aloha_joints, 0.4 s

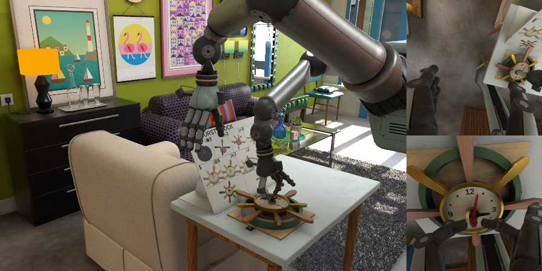R joints 93 -6 -121 82 -61 20 -87, 424 61 75, -23 -3 -97, -7 -100 5, 22, tips 0 -21 129, 23 99 132, 0 19 130, -23 103 129. L joints 146 52 -142 111 -76 28 -127, 478 365 350, 0 0 -100, 9 -100 0, 126, tips 0 76 145, 23 -74 147, 0 -74 147, -23 -74 147. Torso joints 806. Base. Camera -109 1091 640, 61 -74 -29, -77 -64 1
[2.554, 0.901, -2.474, 1.931, -1.331, 0.488, -2.225, 1.00, 0.000, 0.076, 0.145, 0.023, -0.074, 0.147, 0.000, -0.074, 0.147, -0.023, -0.074, 0.147, 1.617, -0.111, -2.117, 1.426, -1.064, 0.351, -1.515, 0.17, 0.000, -0.021, 0.129, 0.023, 0.099, 0.132, 0.000, 0.019, 0.130, -0.023, 0.103, 0.129, 0.806, 0.000, 0.000, 0.000]

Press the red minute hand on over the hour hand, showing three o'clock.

[2.554, 0.900, -2.474, 1.930, -1.331, 0.488, -2.225, 1.00, 0.000, 0.076, 0.145, 0.023, -0.074, 0.147, 0.000, -0.074, 0.147, -0.023, -0.074, 0.147, 1.662, -0.102, -2.106, 1.589, -1.059, 0.135, -1.392, 0.17, 0.000, -0.020, 0.129, 0.023, 0.104, 0.128, 0.000, 0.019, 0.130, -0.023, 0.103, 0.129, 0.805, 0.000, 0.000, 0.000]
